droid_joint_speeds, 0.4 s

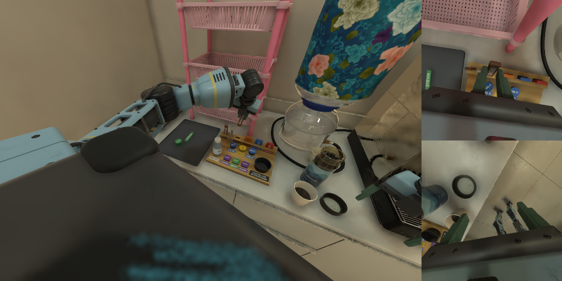R joints 89 43 -77 102 86 -98 92, 450 -216 161, 0 0 -100, -56 -83 0, 100. L joints 90 35 -78 77 59 -87 49, 619 289 172, 37 21 -91, 19 -97 -14, 19. Torso joints 519. Base. Head 39 43. Camera 73 51 549, 57 45 -68, 62 -78 0

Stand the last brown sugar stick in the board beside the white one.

[-0.01, 0.00, 0.00, 0.00, 0.00, 0.00, -0.01, 0.09, -0.19, -0.03, -0.12, -0.07, -0.10, 0.25, 0.08, 0.85, 0.001, 0.000, 0.000, 0.000, 0.00, 0.00]
